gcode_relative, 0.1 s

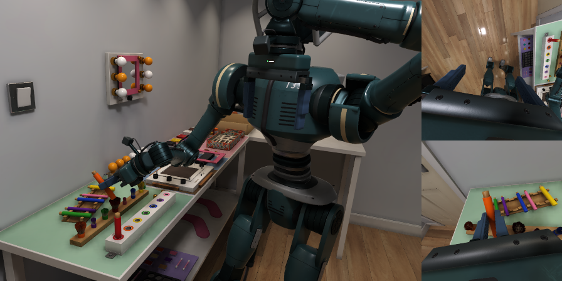R 488 -338 142, 55 -65 -53, -77 -64 -1, 15. L 379 173 438, 0 0 -100, 0 -100 0, 110. Base. Camera 894 518 556, -68 -68 -27, -71 70 5

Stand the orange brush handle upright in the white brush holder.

T1 G91 G1 X-1.6 Y18.1 Z0.3 A-2.6 B-2.0 C-0.1 S0.3
